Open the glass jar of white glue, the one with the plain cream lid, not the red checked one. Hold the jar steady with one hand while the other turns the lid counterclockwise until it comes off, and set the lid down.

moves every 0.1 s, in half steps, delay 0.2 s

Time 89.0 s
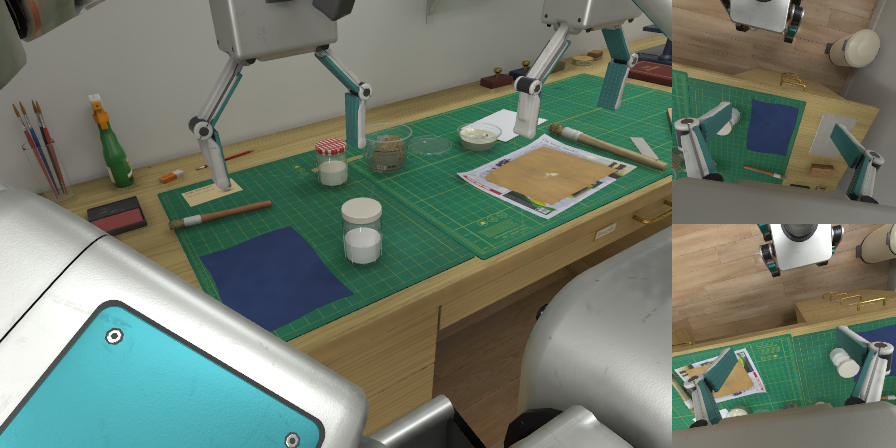C533 R570556389500600500412500452144e648515410 L484551360500600500413500452144e441513293

hold
R494502502500504500500 L501504502501496497500
R487504504500512500500 L502512506500490494500
R472510511500530500500 L502526512501478483500
R454516519500548500500 L504544520501466472500
R437522527500566500500 L507560527502452461500
R424524531500578500500 L509570533502444453500
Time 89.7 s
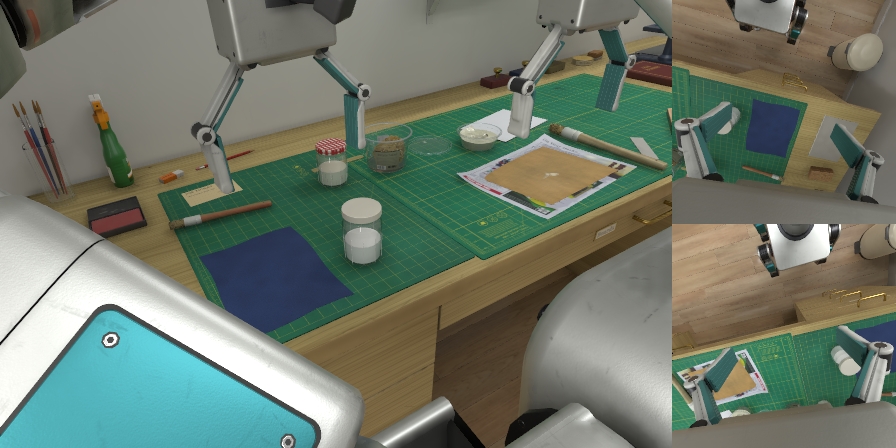C533 R567556390500600500408500461144e644515411 L485554361505600500416505445144e438518294

R418528533500584500500 L509574535502438449500
R414530534500588500460 L510576537502436447500
R414532534501588502460 L511576539502434447500
R414532534503588501470 L511576541502434447500
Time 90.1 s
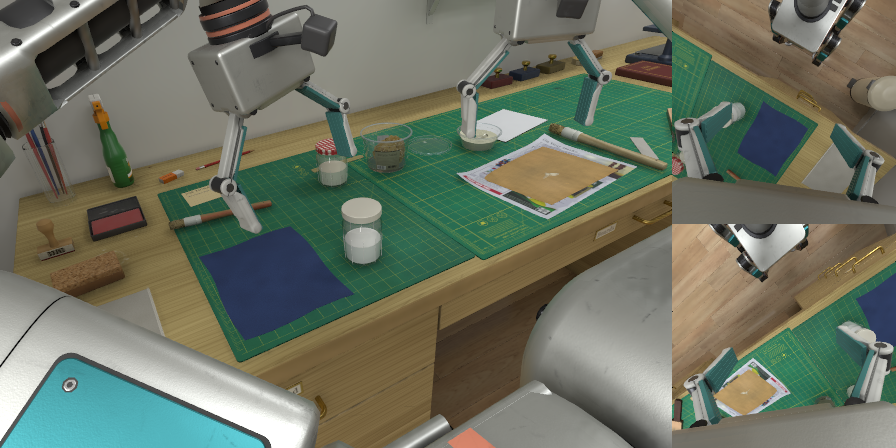C533 R555560395501600499400501503140e633517412 L486565366529596507441523423144e429536293

R417534536503588501500 L512574542502434447500
R417534536503590501500 L512572544503434446500
R416536534501590502500 L513572546503434446500
R418538533501590502500 L514572548504432448500
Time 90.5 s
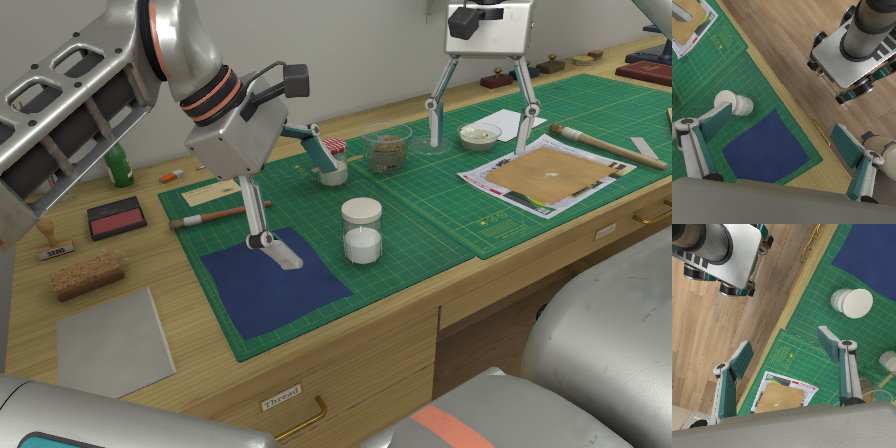C533 R542566401501600500414501551101e621520413 L488577373550584522481535408144e422555286

R418540533501588502500 L514570548504432448500
R419542535503588501500e427540494 L512570551504434448500
R420544532503588501500 L513568553503434446500e497566444
R420546532503590501500 L514568554503434446500
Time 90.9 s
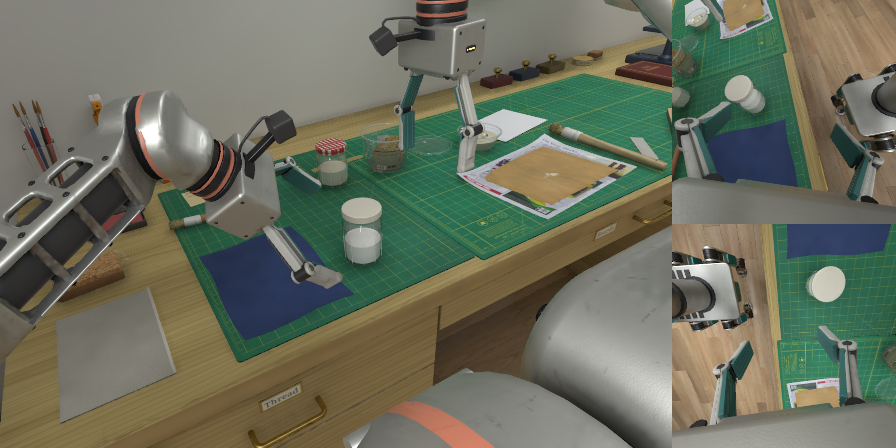C533 R528572406501600499450501586101e608525412 L490589381559568544527535410144e420569277

R424546531501588502500 L516562556504436448500
R430546529501584502500 L521556552505438452500e510570484
R437548527501578502500 L521550550504442454500e516592499
R443548525503570501500 L522542548505448458500e524606509
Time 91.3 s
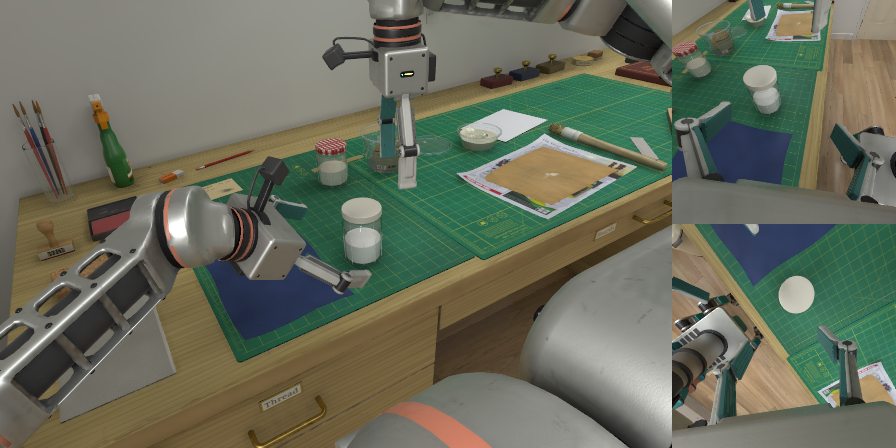C533 R515579412501600499498501600101e596532410 L493600390556550566566522428144e420579271

R454544519503560501500 L518532542505456463500
R466534513503546501500 L515522533504466473500
R480522509501530502500 L510512524505476482500
R489512506
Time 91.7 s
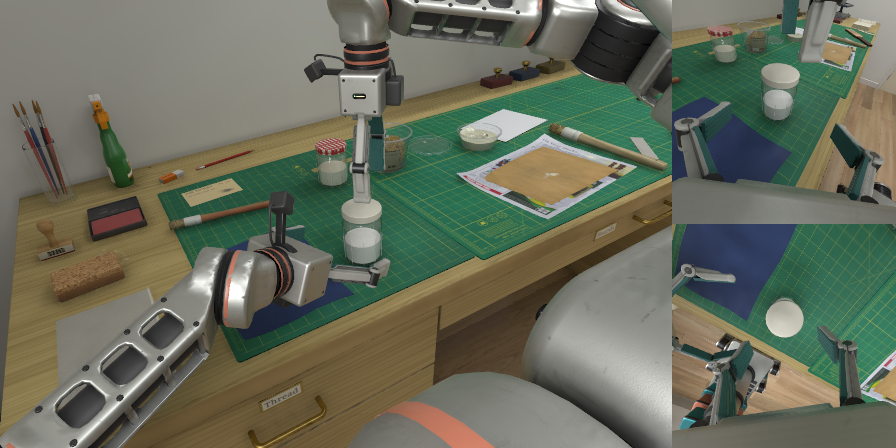C533 R506587416500600500536500593101e588537407 L496607398545538581586505450144e424594273

R495506504500506500500
L501502502
R500500500
hold
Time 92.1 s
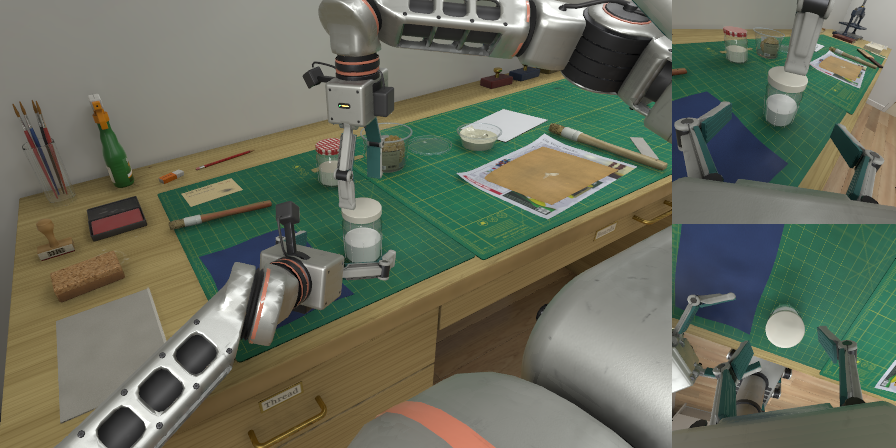C533 R504589416500600500545500589101e587538407 L497608400540534585590500457144e425599274

L499500503
R499504503 L504506513
R497512503 L511512528500500500460
R497524505 L521524552500500500460
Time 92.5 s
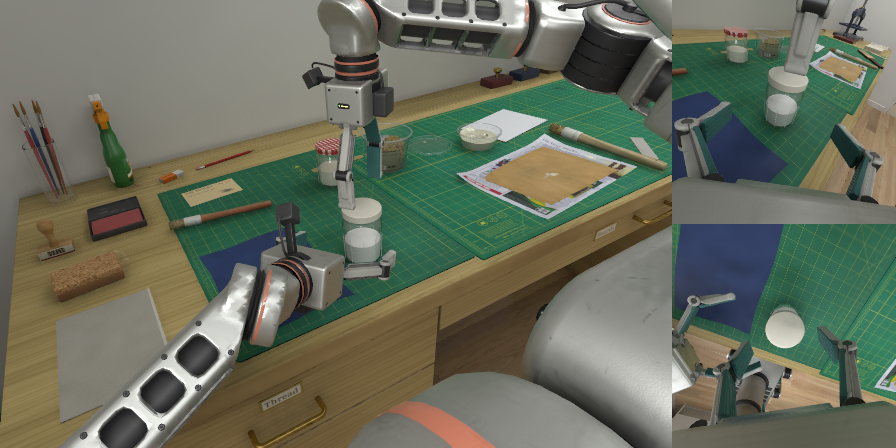C533 R504589416500600500545500589101e587538407 L497608400540534585590500457144e426599274

R497536505 L530532572500500500460
R499540503 L535534581e532534584
R501540502 L536532579500498500471
R500530500 L529524562
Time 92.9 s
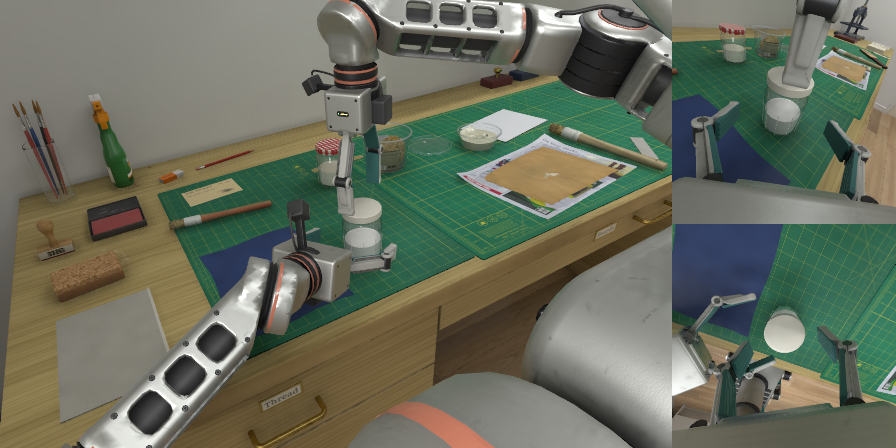C533 R504594417500600500545500589101e587541408 L501613410541534585590500457103e429604285

R500520500 L521518544
R500512500 L512510525
L506506511500500500500
hold
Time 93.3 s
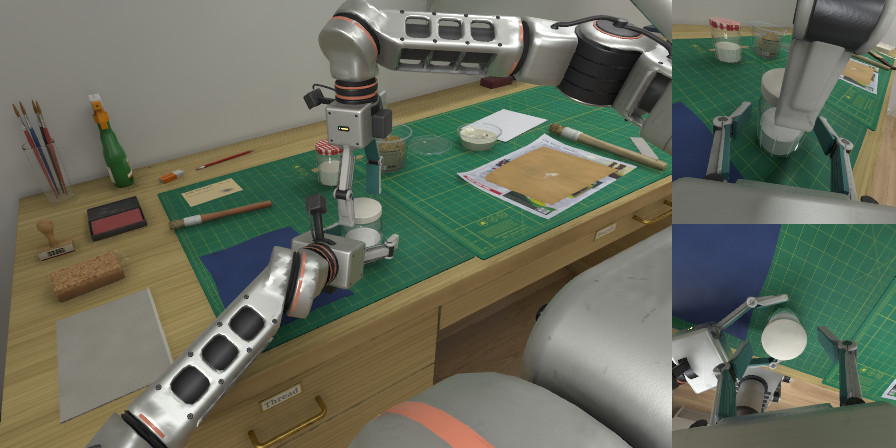C533 R504598417500600500545500589101e587544409 L505616419540534585590500457098e434608293

R500500500500500500460 L500500500500500500460
R499500498500500500460 L500500500500500500460
R500500500500500500460 L500500500500500500460
R500500500500500500460 L500500500500500500490
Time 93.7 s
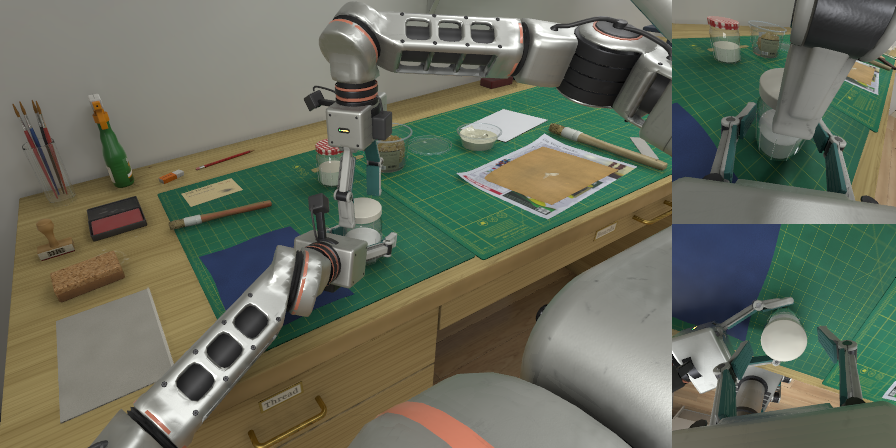C533 R504598417500600500545500589090e587544409 L505617419540534585590500457066e434608294

R500500500500500500490 L500500500500500500490
R499500498500500500490 L500500500500500500490
R499500498500500500490
R499500498500488500500
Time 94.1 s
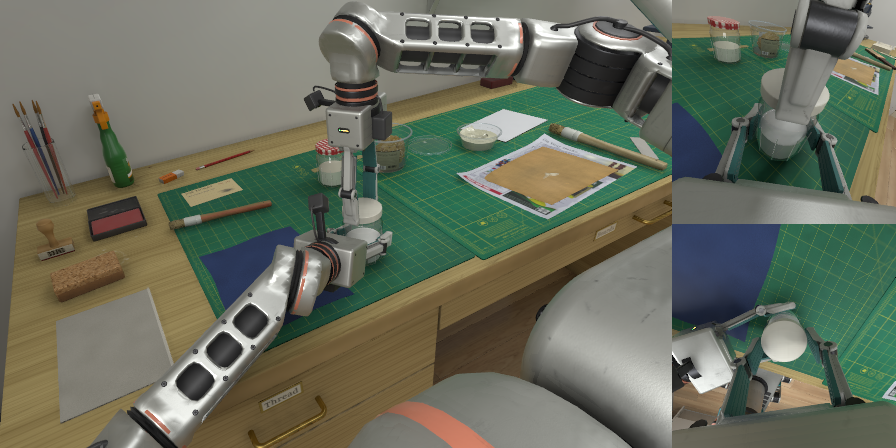C533 R504598417500600500545500589068e587544409 L505617419540534585590500457066e434608294

R499500498500474500500
R500500500500442500500
R500500500500408500500e502498499
R502500499500380500500
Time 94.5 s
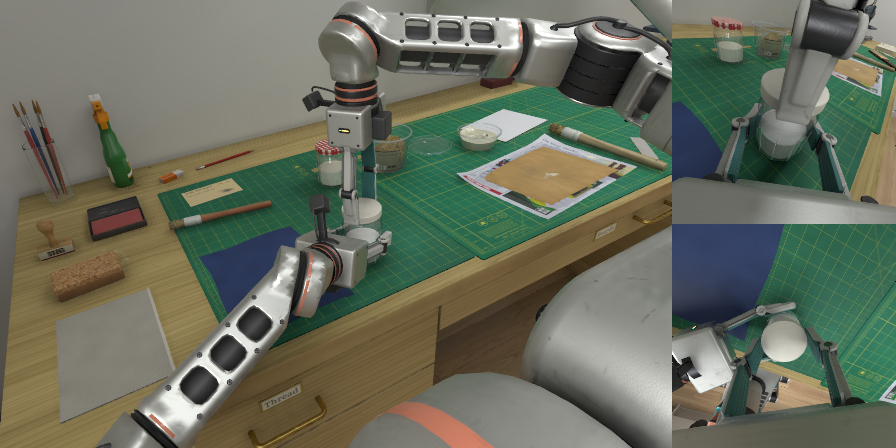C533 R504598417500600500536500593067e587543409 L505617419537534586592500460065e435609294

R502500499500364500500
R502500499500358500500
R500500500500358500500
R500500500500358500500
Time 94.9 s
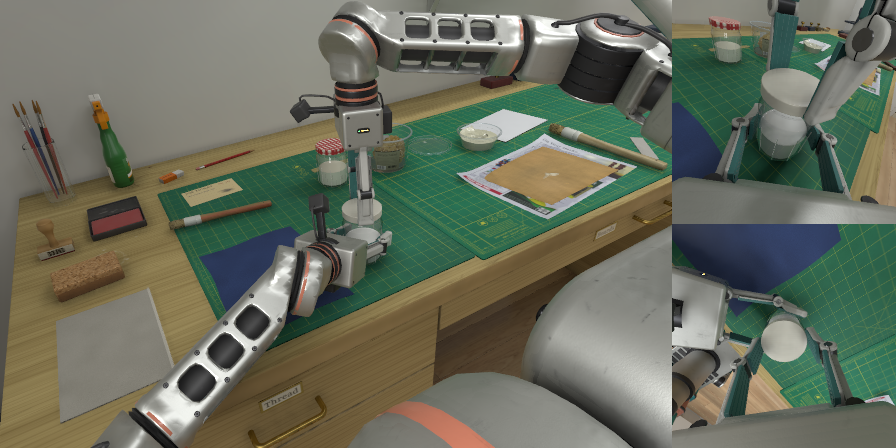C533 R504598417500600500467500594067e587542408 L505617419540534585590500457065e434608294

R500500500500358500500
R498500501500358500500
R498500501500360500500
R498500501500376500500
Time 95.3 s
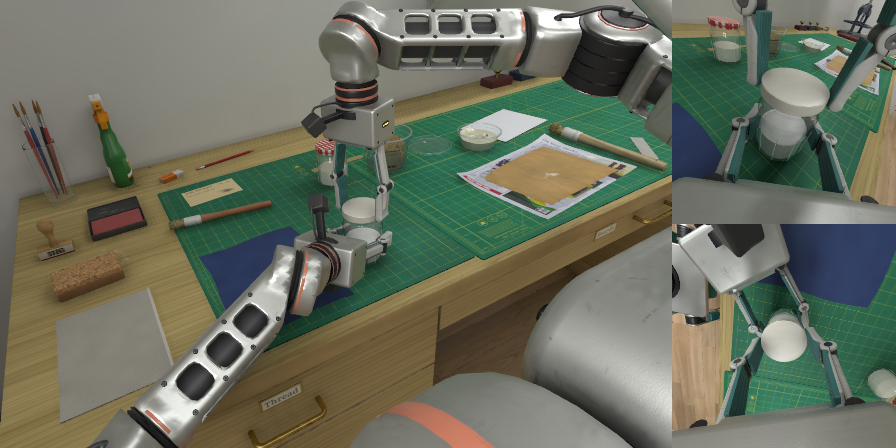C533 R504598417500600500409500542067e587539407 L505617419540534585590500457065e434608294

R499500503500398500500
R499498503500422500500
R499494503500438500500
R498490501500460500500
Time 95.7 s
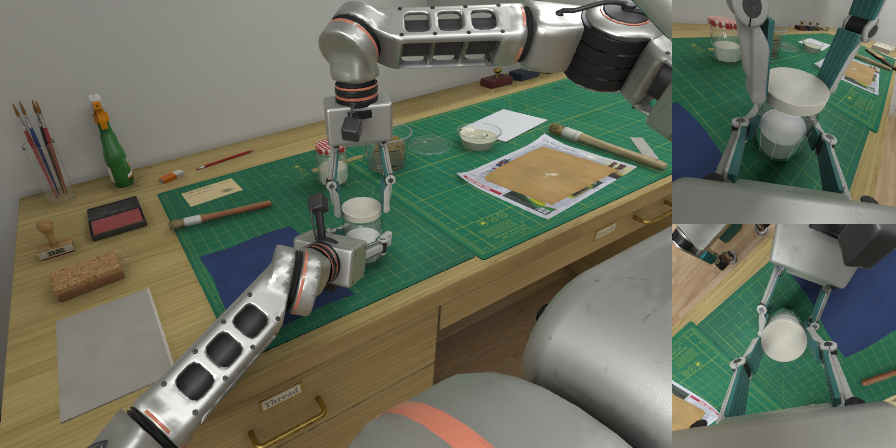C533 R504598417500600500402500481067e587537407 L505617419540534585590500457065e434608294

R498484501501478502500
R498484501
R501486502
hold
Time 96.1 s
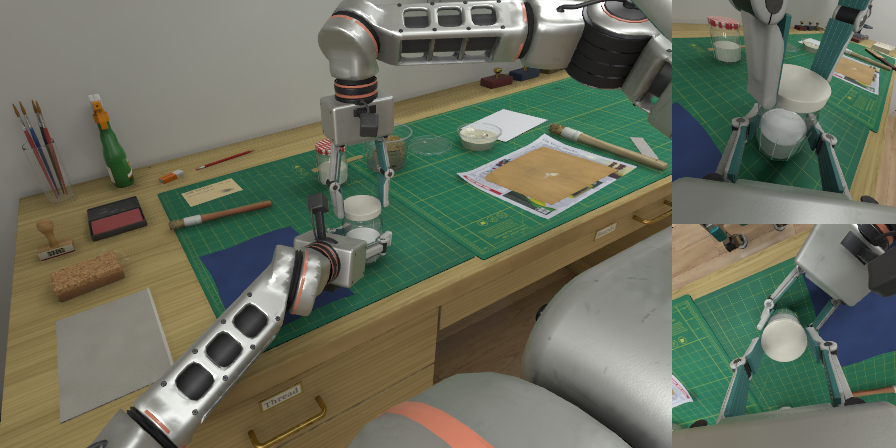C533 R504596417500600500407500464067e587536406 L505617419540534585590500457065e434608294

hold
R500498500
hold
hold
hold
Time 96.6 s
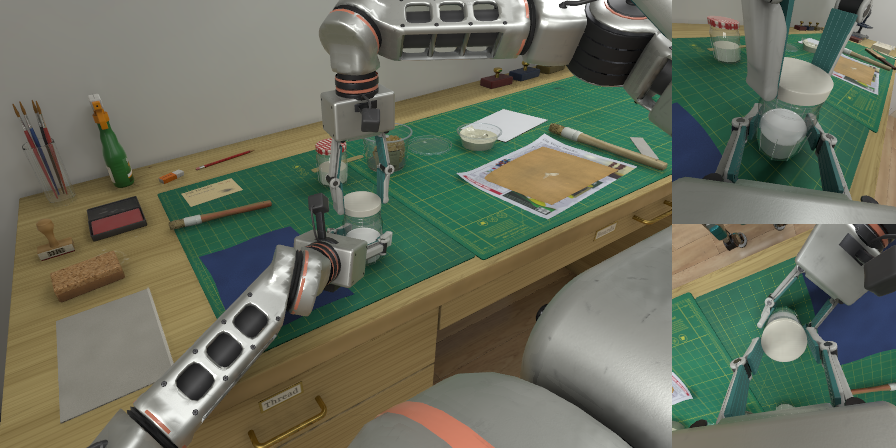C533 R504595417500600500407500464067e588535406 L505617419540534585590500457065e434608294

R505492509 L500500500500500500540
R509486522 L500500500500500500540
R522482549 L500500500500500500540
R532484574 L500500500500500500540
R542494591e523506520 L500500500500500500539
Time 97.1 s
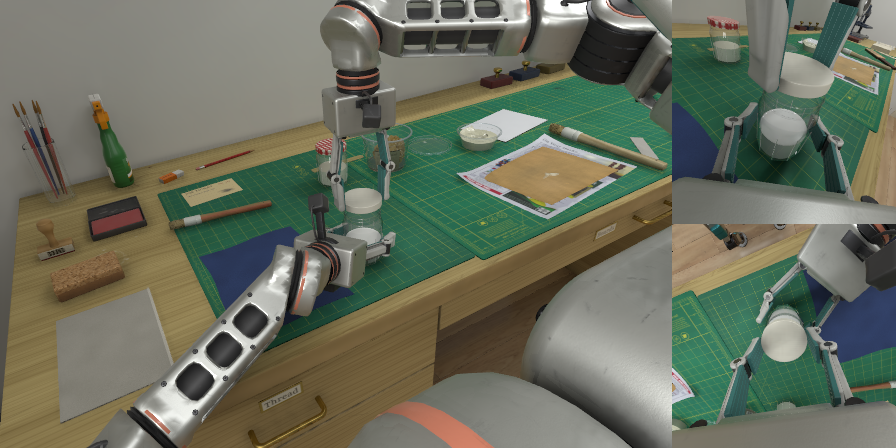C533 R505593420500600500407500464067e589534406 L505616419540534585590500457105e434608294

R547510598e525516524
R544534595e526530527 L494496489
R541556586 L488490475
R530582566 L475480449
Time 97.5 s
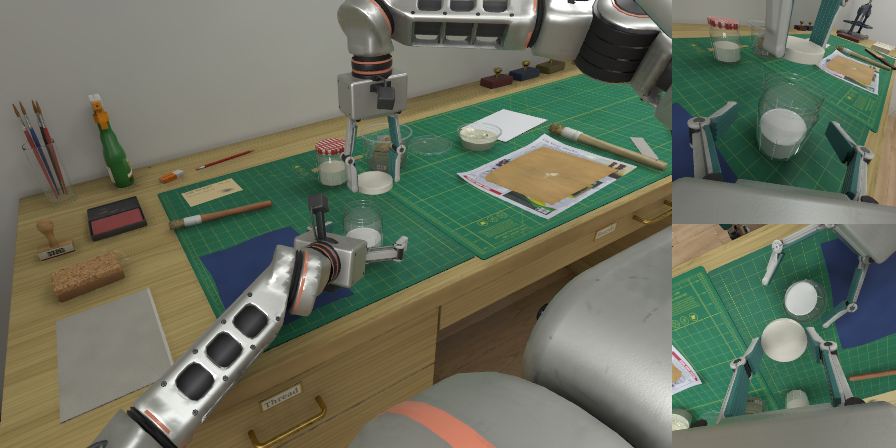C533 R512594435499600500407499464067e593536410 L505616419540534585590500457144e434607293

R519598546 L464466428
R512604525 L457456407
R506600511 L454450399
R503582503500500500500 L454446399e461430393
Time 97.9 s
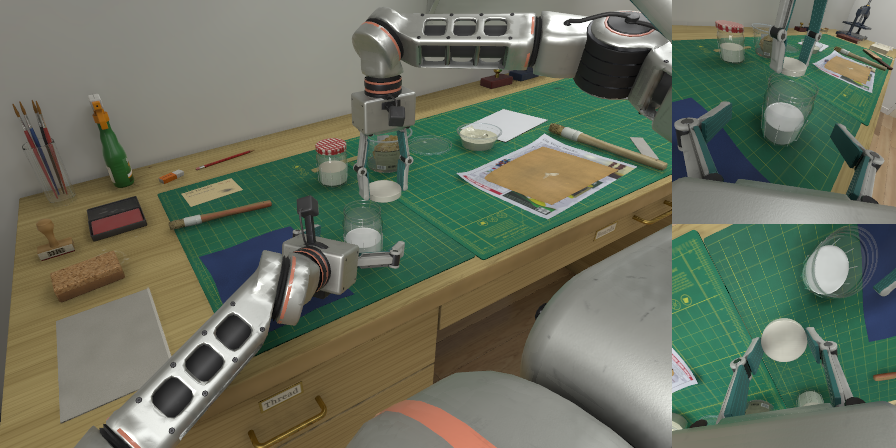C533 R517608444500600500407500464067e595545414 L500612409540534585591500458144e429604283

R501560502 L457446407
R500538500 L465452425
R500526500 L476464447
R500516500 L486480471
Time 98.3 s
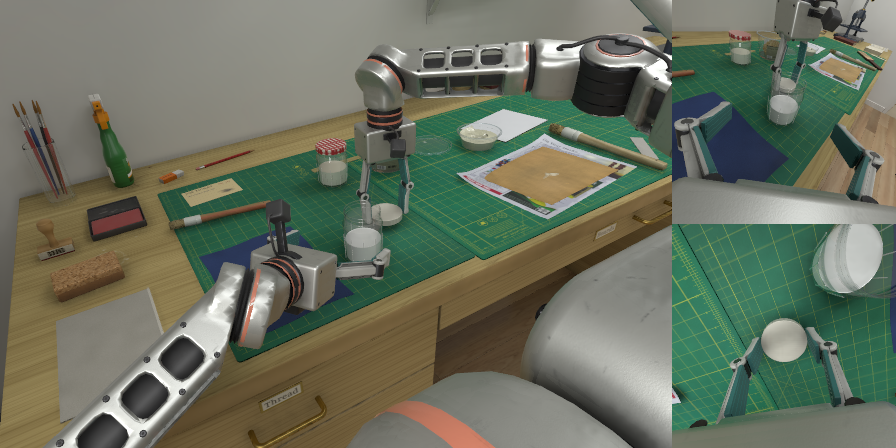C533 R517620445500600500407500464067e596551416 L493603394540534585591500458144e423593267

L494490487
hold
hold
hold
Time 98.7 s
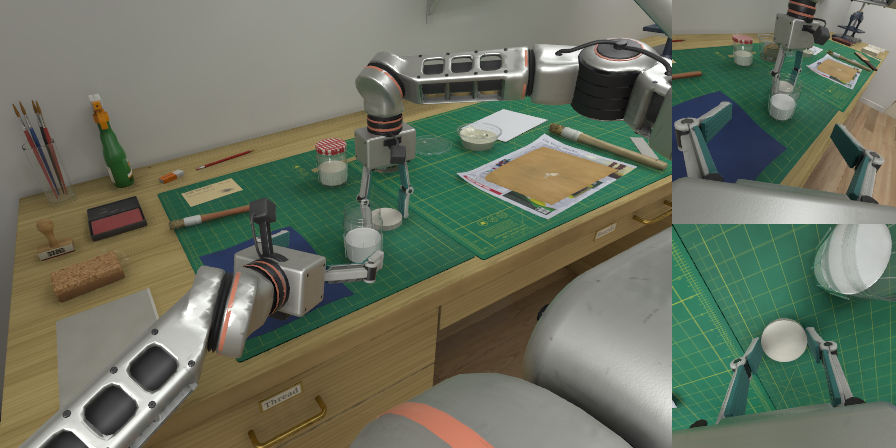C533 R517621445500600500407500464067e596552416 L491601390540534585590500457144e422590262

R500506500500500500532
hold
hold
hold
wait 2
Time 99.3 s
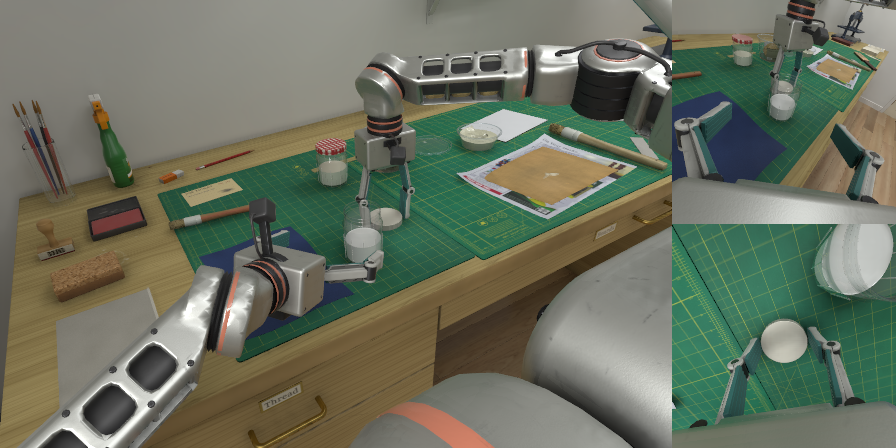C533 R517622445500600500407500464096e596552416 L491601390540534585590500457144e422590262

R500496500
R500484500
R500462500
R500428500
